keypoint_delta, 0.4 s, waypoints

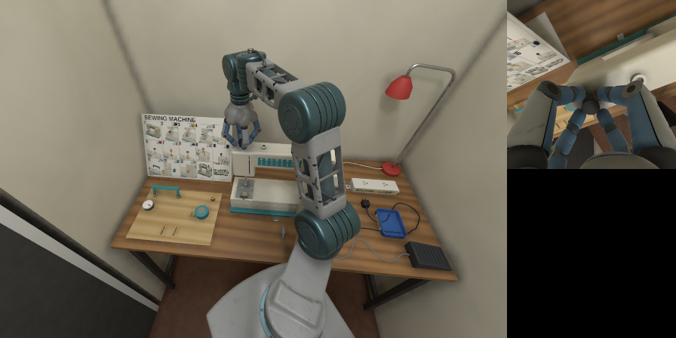R -41 501 600, 0 100 0, 26 0 -97, 32, tips 0 -25 158, 25 0 157, 0 25 157, -25 0 157. Base. Head -26 47. Camera 1532, 0 74 68, 100 0 0

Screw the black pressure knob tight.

R500499500502500492497501510t500505499i492500499m500494500r505500499 B500500501
